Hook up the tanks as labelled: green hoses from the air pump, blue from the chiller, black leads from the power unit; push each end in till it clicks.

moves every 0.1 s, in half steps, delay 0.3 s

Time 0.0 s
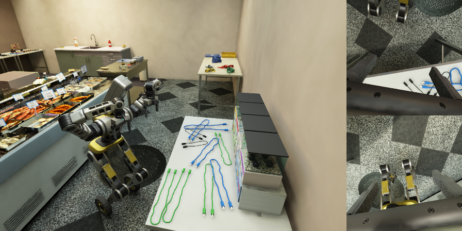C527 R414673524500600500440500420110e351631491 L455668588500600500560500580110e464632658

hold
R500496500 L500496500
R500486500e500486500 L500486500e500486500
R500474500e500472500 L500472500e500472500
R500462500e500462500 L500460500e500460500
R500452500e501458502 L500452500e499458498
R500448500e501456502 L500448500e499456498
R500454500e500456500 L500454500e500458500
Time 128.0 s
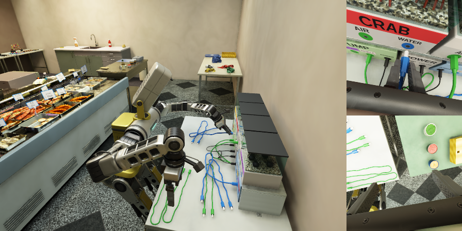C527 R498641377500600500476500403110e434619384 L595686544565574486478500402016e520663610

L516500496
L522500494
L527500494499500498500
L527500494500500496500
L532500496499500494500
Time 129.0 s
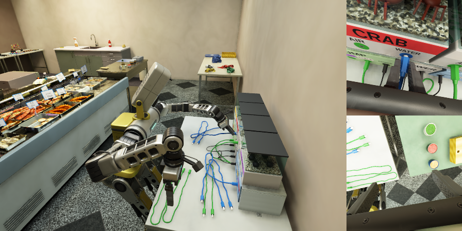C527 R497641378500600500476500403110e434619384 L601686543566574486478500402016e523664605

hold
L508506498500500500500
L508506498
R504500500
L506506499
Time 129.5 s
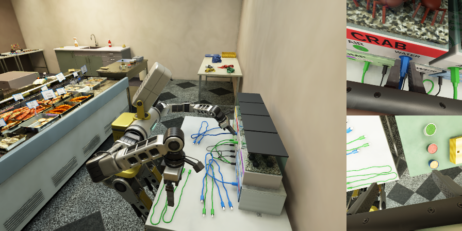C527 R498641377500600500476500403110e434619384 L602686542565574486478501402016e524664605

R504500500 L504504500
hold
L500502500
hold
L498502501
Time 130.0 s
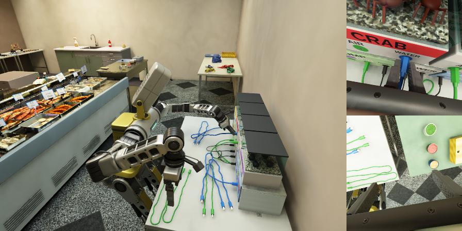C527 R498641377500600500476500403110e434618384 L602686542565574486478501402016e524664605

L497502502
L494502501
hold
R498500501
hold
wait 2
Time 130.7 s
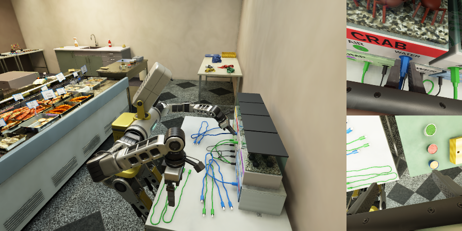C527 R498641377500600500476500403110e434618384 L602686542566574486478501402016e523664606

L492502502501500502516
hold
hold
L500498500
L496498500
L483494503
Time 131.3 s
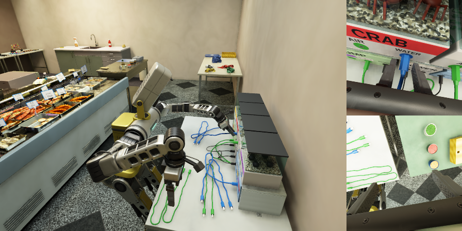C527 R498641377500600500476500403110e434619384 L601686543566574486478501402032e523664606

L466484517
L452470536500496500500
L453470563500492500500
L471484587498486501500
L492500603498482501500
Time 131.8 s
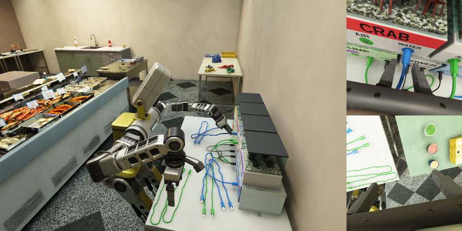C527 R498641377500600500476500403110e434619384 L596684545565574486478501402032e521663609

R500500500 L506512609500480500500
L513522608500480500500
L516528606500480500500
L517532603500480500500
L519536602500480500500
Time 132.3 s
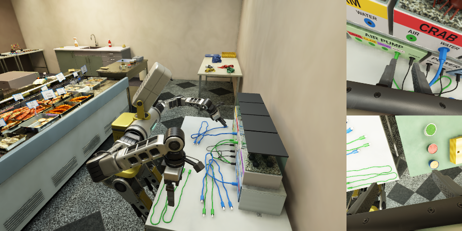C527 R498641377500600500476500403110e434619384 L592683573567574496495500400032e505656624

L520540601500480500500
L519542599500480500500
L518544598500480500500
L520546597500482500500
L522548596500480500500
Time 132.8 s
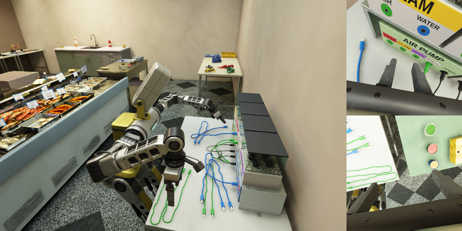C527 R498641377500600500476500403110e434619384 L597692597567574507511500401032e498653628

L520552592500480500500
L519556586502482499500
L516556578502486499500
L513550559500492500500e517514490
L509540536500496500500
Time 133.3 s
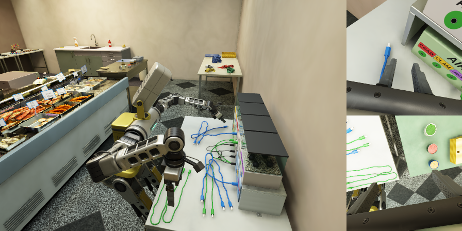C527 R498641377500600500476500403110e434619384 L603705623564574519529499404032e497655628

L504522516
L500510504
hold
hold
hold
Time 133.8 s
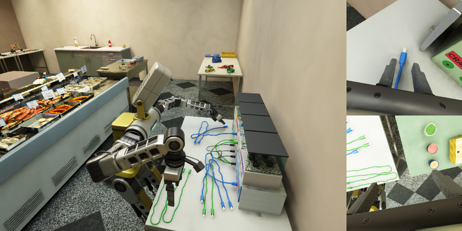C527 R498641377500600500476500403110e434619384 L606715634563574522534500406032e501659626

hold
hold
L498500501
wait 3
L511508503
L521520509
L531538510500502500500
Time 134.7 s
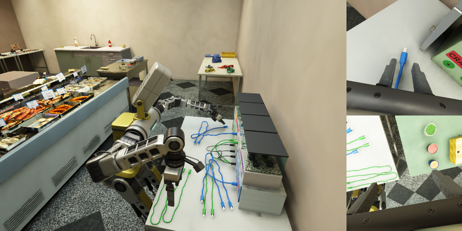C527 R498641377500600500476500403110e434619384 L605715634563574523534500406032e500659626

L532550512
L523548508501502502500
L509536504
L501518502
hold
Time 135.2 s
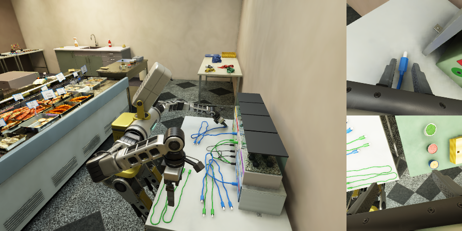C527 R498641377500600500476500403110e434619384 L612725637563575522533500406032e508666619

hold
L500502500500500500468
hold
hold
hold
hold
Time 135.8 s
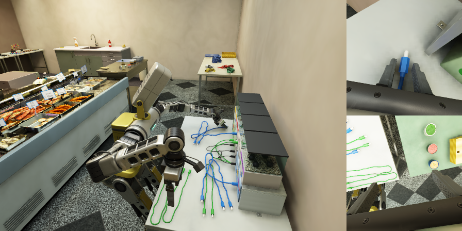C527 R498641377500600500476500403110e434619384 L612727637563574522533500406016e509667619

hold
L499488498
L497470495
L490438483
L482418464500502500500
L472412447500504500500
L464420433500506500500
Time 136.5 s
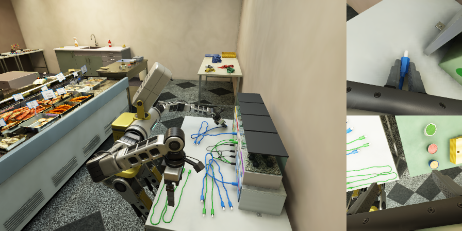C527 R498641377500600500476500403110e434619384 L612724636563575522533500406016e508666620

L459430422500508500500
L456436417498510501500
L454444411498510501500
L454452406500510500500
L455458404500510500500
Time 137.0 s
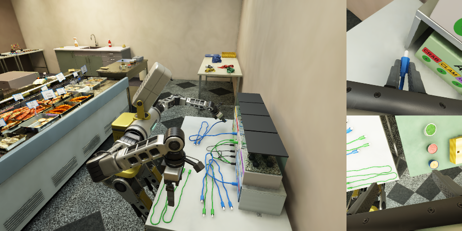C527 R498641377500600500476500403110e434619384 L604703622564574520529501404016e499655627

L454464402498510501500
L455470399499508503500
L456474398501508502500
L455478397500510500500
L455482397498510501500e534514483
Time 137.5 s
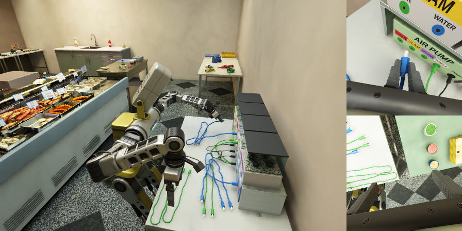C527 R498641377500600500476500403110e434619384 L590690594566574513520500402016e496652629

L457484396498510501500
L459488395500510500500
L458494393500508500500
L461496394500508500500
L462498393501510502500
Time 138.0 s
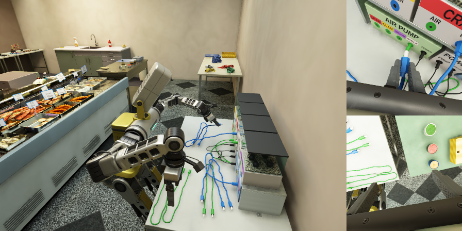C527 R498641377500600500476500403110e434619384 L579685570567574508512500401016e504655625

L462500393499510503500
L463504390498510501500e566514414
L466508391500508500500e565488413
L470510390500508500500e562470410
L470514390498510501500e553464410
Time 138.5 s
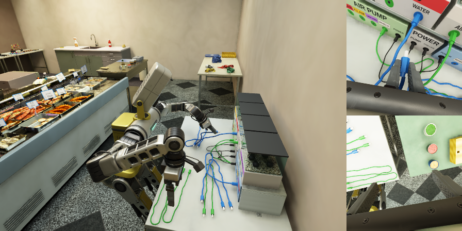C527 R498641377500600500476500403110e434619384 L568683541567575503503500400016e521664608

L472518389498510501500e546456407
L475520390500510500500e539452402
L479522390500510500500e530448398
L484526390498510501500e519462400
L488532390498510501500e508494401
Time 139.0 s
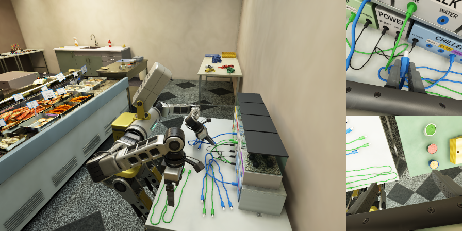C527 R498641377500600500476500403110e434619384 L559687512567574497495500400016e537657583

L492536392499510503500e500512402
L497540394500510500500
L506544396500510500500
L515550400498508501500
L525556406498508501500
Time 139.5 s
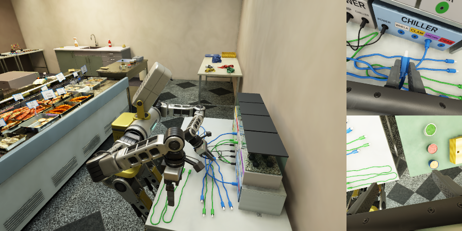C527 R498641377500600500476500403110e434619384 L555696480566575491486501401016e540652551

L540560416497508499500
L549564429
L554556449
L550544467500502500500
L543530483
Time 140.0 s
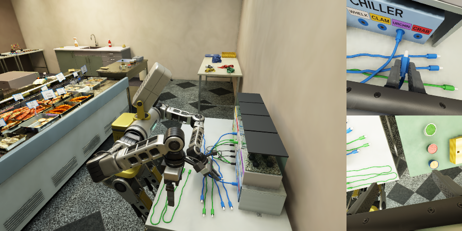C527 R498641377500600500476500403110e434619384 L562710455565574486479500402016e533660532

L534520490
L519508496
L506502499
hold
hold
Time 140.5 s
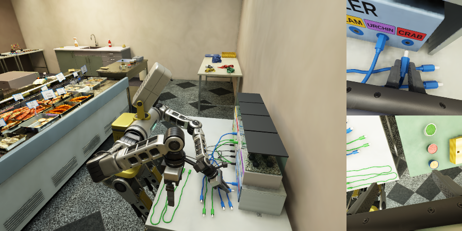C527 R498641377500600500476500403110e434619384 L572719448565574486478501403016e530663526

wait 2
L507500501
L515500498499500503500
L522500494
L525500495
L525500495499498498500
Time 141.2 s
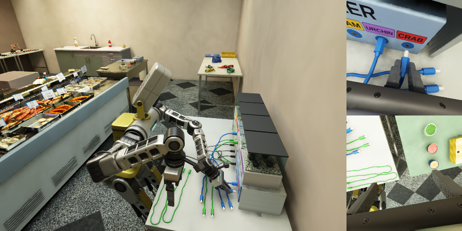C527 R498641377500600500476500403110e434619384 L574719448565575485478500403016e530664526

L527500494500498496500
L531500494499500494500
L536500494498500492500
L537500493
L543500492497500490500
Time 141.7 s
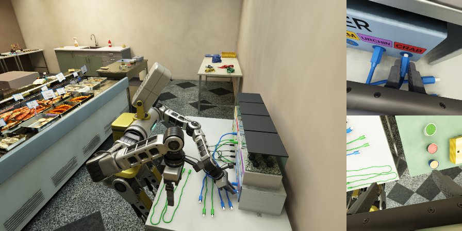C527 R498641377500600500476500403110e434619384 L579719446565575486478501402016e528664523

L537500493
L536500494496502493500
L526500497497502495500
L515500498498502497500
L504500500497502499500
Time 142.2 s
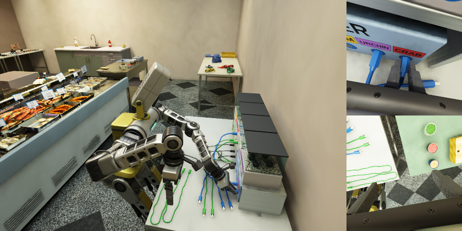C527 R497641378500600500476500403110e434619384 L581719446565574486479501402016e527664521

L497500502498500501500
L495500503
hold
L497500502501500502500
hold
